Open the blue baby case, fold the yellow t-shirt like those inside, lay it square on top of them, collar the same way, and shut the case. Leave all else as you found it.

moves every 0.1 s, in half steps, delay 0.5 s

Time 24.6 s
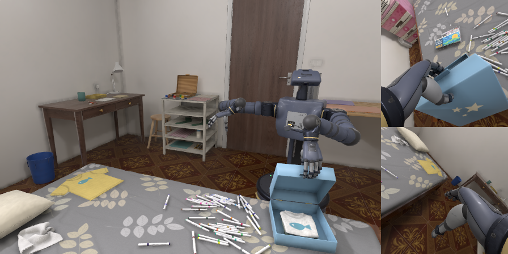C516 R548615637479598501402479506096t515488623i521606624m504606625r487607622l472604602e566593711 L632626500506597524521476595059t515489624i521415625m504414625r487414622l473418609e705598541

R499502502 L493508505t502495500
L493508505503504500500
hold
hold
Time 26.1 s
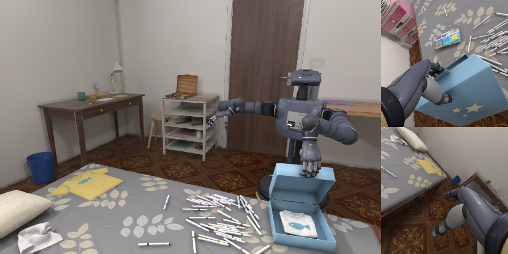C516 R548615638479598501402479507096t515488623i521606624m504606625r487607622l472604602e567593712 L631625500506597523522477595059t514489624i521416625m504415625r487414622l473419609e704598542

L509486548480502504500
L510486549480500504500
L512488550482500505500t502494500m499501500r500501500
L510490552480500504500
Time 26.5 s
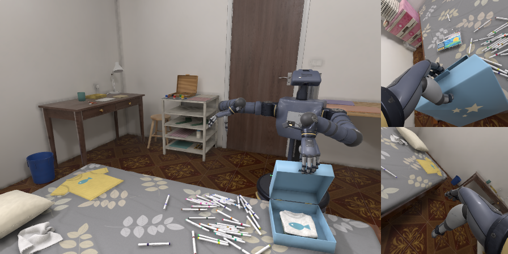C516 R548615638479598501402479507096t515488623i521606624m504606625r487607622l472604602e567593712 L632623506503599513522486596058t515489624i521416625m505415625r487414622l473419609e711601540

L510492552480500504500
L512494550480500504500e510500498
L512496550480500504500e508490497
L510498549480500504500e510484495
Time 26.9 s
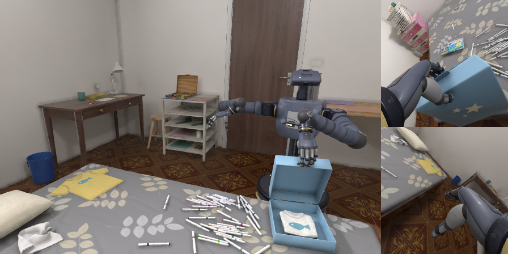C516 R548615638479598501402479507096t515488623i521606624m504606625r487607622l472604602e567593712 L634620515500600500523500597058t515489624i521416625m505416625r487414622l473419609e714603539

L510500546482500505500e507476495
L510502543483500504500e504470495
L508504536486500504500e498476499
L507502528490500502500e498478499
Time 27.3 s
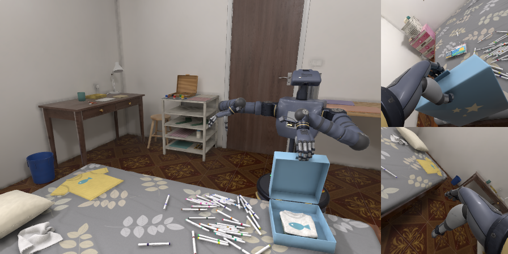C516 R548615638479598501402479507096t515488623i521606624m504606625r487607622l472604602e567593712 L637618526496599483523517596058t515489624i521416625m504416625r487414622l473419609e718604539

L506502521493500502500e498482499
L504502511e497490500
hold
L500500500
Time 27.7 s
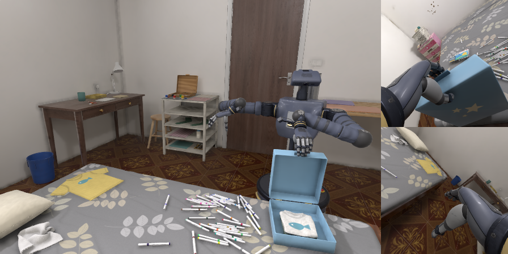C516 R548615638479598501402479507096t515488623i521606624m504606625r487607622l472604602e567593712 L639619536493595470522531593058t515490624i521416625m504416625r487415622l473419609e718599538

hold
Lt500495500i500503500
L500500503497500500500t500498500i500501500
L502502507t500501500i500499500m500499500r500499500l500499500e496488502
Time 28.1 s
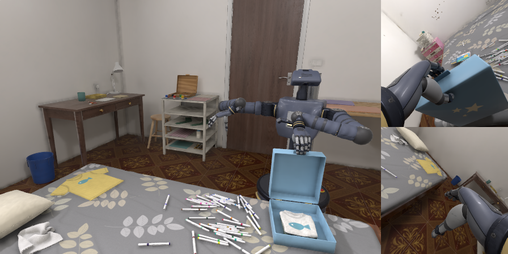C516 R548615638479598501402479507096t515488623i521606624m504606625r487607622l472604602e567593712 L640619539492594466522535591058t516489624i521416625m504416625r487415622l473419609e718596538

L502502510t500502500i500498500m500498500r500498500l500498500e497486500
L502502510499500502500t501500500i500499500m500499500r500499500l500499500e496490502
L502502510497500500500t500501500i500498500m500498500r500498500l500498500e493492502
L504504511t500503500i500498500m500497500r500497500l500497500e494486500
L504504511t500512500i500489500m500489500r500489500l500485497e496488502
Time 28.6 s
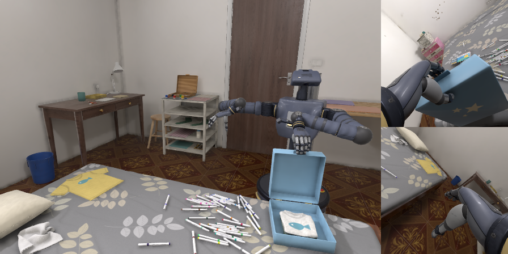C516 R548615638479598501402479507096t515488623i521606624m504606625r487607622l472604602e567593712 L640619540492593465522536591059t515490624i521416625m504416625r487414622l473419609e718595538

L502502510499500502500t500511500i500488500m500489500r500492500e496486502
L502502507i500492500m500494500e500486500
L502500507497500500500i500499500r500499500e496486502
Lt499500500e496492502
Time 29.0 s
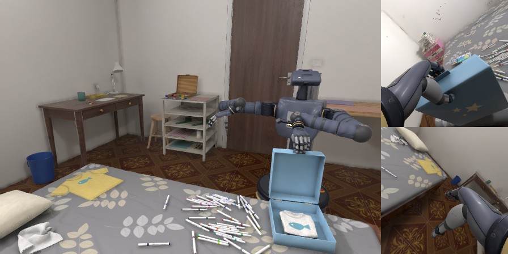C516 R548615638479598501402479507096t515488623i521606624m504606625r487607622l472604602e567593712 L641620542492593463521538590064t516492624i521413625m504413625r487412622l473416609e717593538

hold
hold
L502502504t499500500i500499500m500499500r500498500l500499500e500492500
L502504507t500503500i500497500m500497500r500496500l500497499e495488503
